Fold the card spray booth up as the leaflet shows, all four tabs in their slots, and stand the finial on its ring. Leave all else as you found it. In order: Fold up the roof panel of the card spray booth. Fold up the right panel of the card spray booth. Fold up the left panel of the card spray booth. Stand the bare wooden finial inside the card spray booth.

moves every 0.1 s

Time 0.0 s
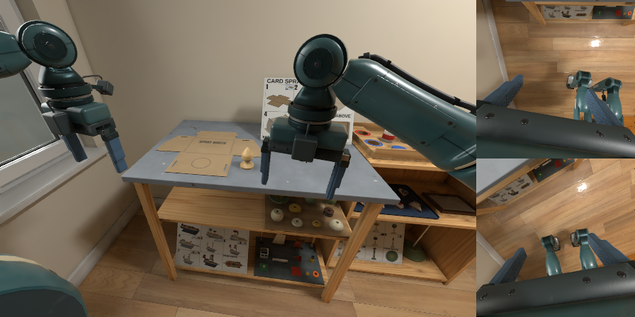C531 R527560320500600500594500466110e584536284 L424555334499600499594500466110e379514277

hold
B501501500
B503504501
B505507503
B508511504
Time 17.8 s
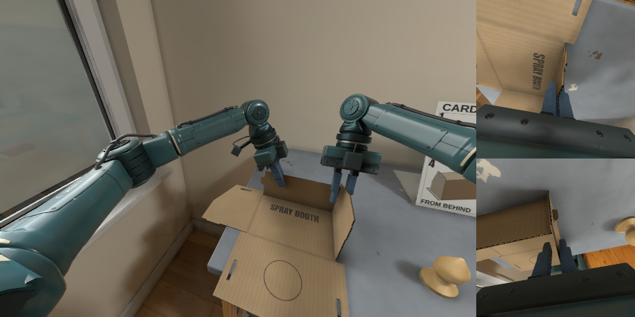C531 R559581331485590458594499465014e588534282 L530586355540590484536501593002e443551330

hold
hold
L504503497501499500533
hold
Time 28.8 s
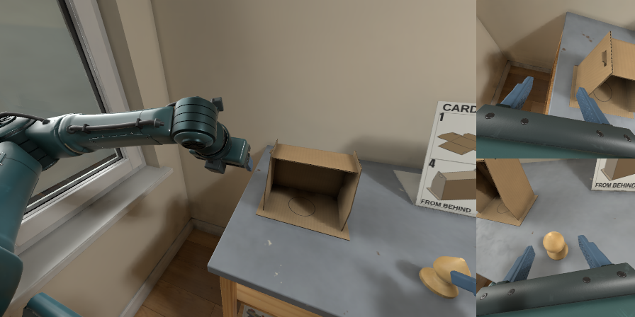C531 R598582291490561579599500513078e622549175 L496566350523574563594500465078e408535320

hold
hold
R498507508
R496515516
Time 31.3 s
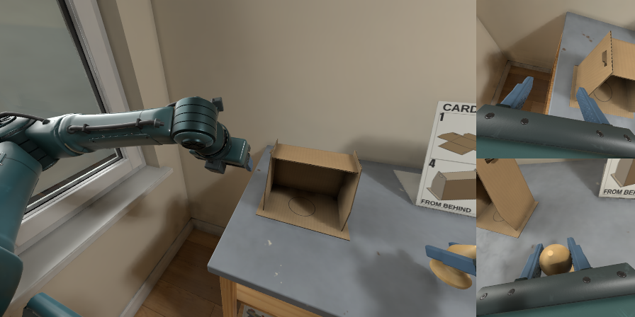C531 R595584303490561579599500513041e628543191 L496566350523574563594500465078e408535320

hold
R487501506500502500500
R474503513500504500500
R463504518499506500500e507482554
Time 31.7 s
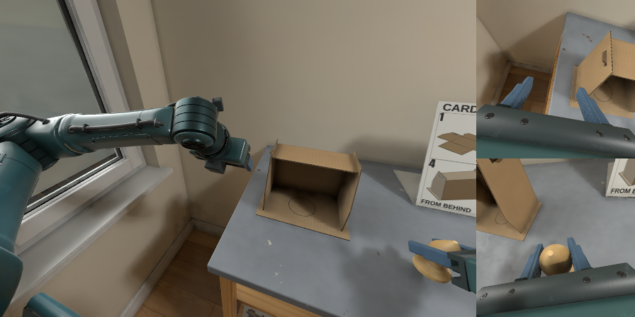C531 R588585307493561579600500508041e630542198 L496566350523574563594500465078e408535320

R455505520499508500500
R451503521500509500500
R449503520501509501500
R450501520501509501500e475493584
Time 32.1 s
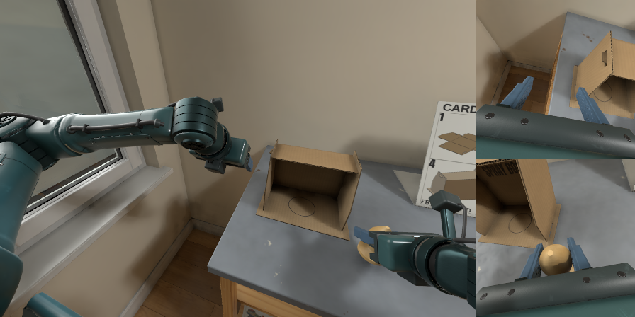C531 R566586316504561579600500495041e629535231 L496566350523574563594500465078e408535320

R451501520500510500500e465493582
R454500526500510500500e458497574
R459500533500509500500e455500562
R469501541500508500500e459502547
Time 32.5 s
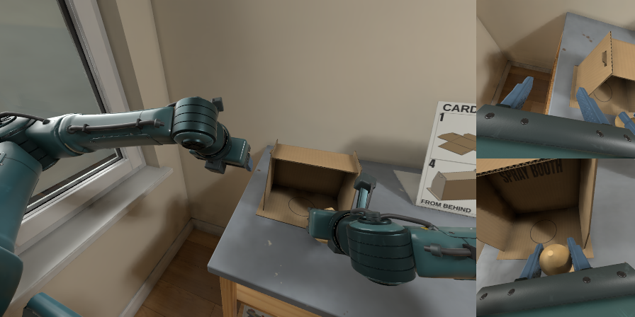C531 R548586330515561578598500481041e611534264 L496566350523574563594500465078e409535320

R479502546500507500500e465505534
R492504547e477505520
R502506542500501501500e488504510
R507507532
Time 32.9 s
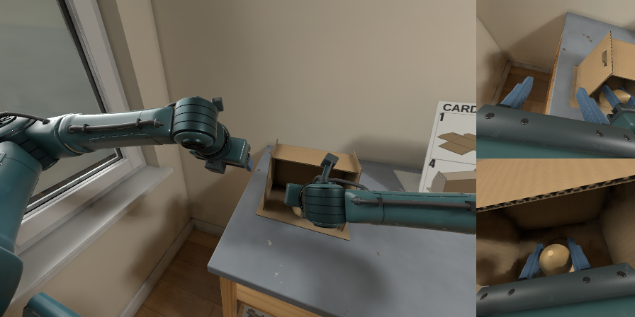C531 R545589349520561577597500474041e600536275 L496566350523574563594500465078e408535320

R506507522
R505509512
R503510505
R501507501
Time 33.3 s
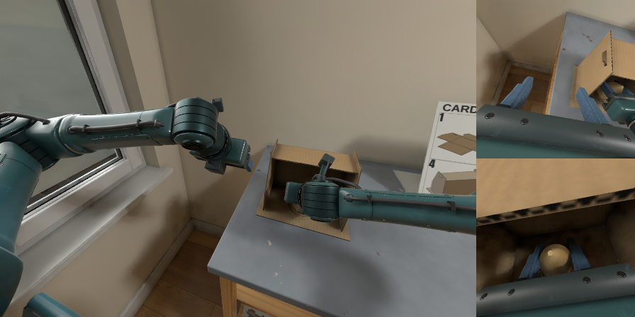C531 R547592353520561577597500475041e599539276 L496566350523574563594500465078e408535320

hold
hold
R500503500500500500518
hold
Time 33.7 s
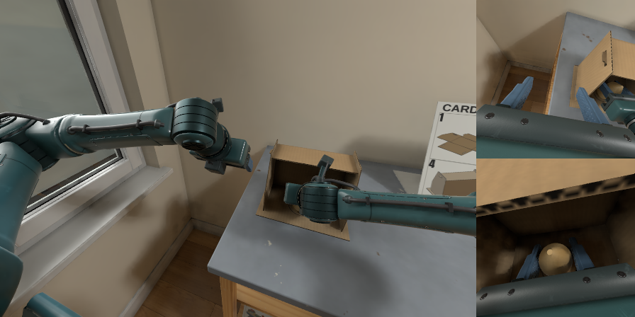C531 R547593353520560577597500475052e598539276 L496566350523574563594500465078e408535320

hold
hold
R499496494500500500526 L498500498
R496490483 L495500493
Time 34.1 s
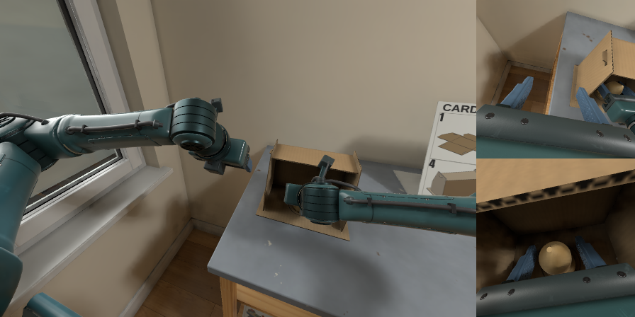C532 R546592351520560577597500475073e599539276 L495566350523574563594500465078e408535319

R493482472e507486494 L492500488
R491476464e507480493 L490500485
R490474459499500500500 L488500483
R490473457 L487500482
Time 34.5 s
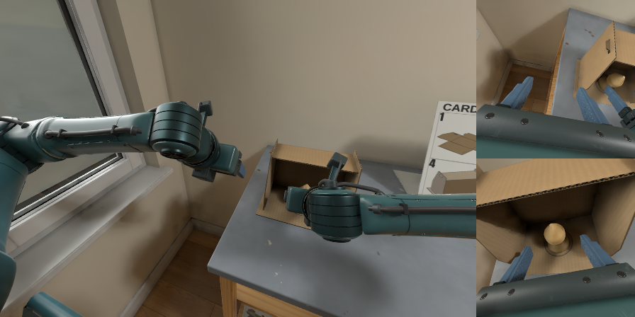C531 R542581335519561577597500475085e601532273 L490566343524574563594500465078e404535317

R491475461 L489500484
R492480468e498485498 L491501487
R495487479 L494501492
R497494491 L497500496
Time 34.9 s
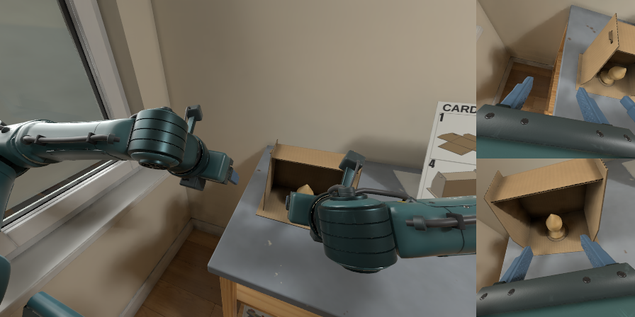C531 R539573323520561577597500475085e602527272 L487566338524574563594500465078e401535315

hold
hold
hold
hold
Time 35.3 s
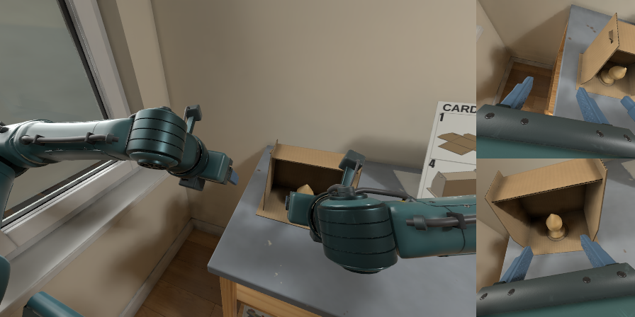C531 R539573323520561577597500475085e601526272 L487566338523574563594500465078e400535314

hold
hold
hold
hold
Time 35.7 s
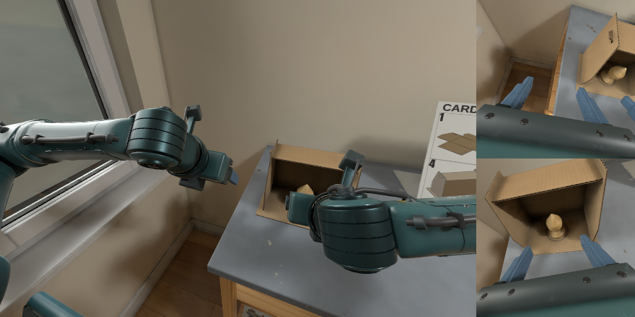C531 R539573323520561577597500475085e601526272 L487566338523574563594500465078e400535314

done
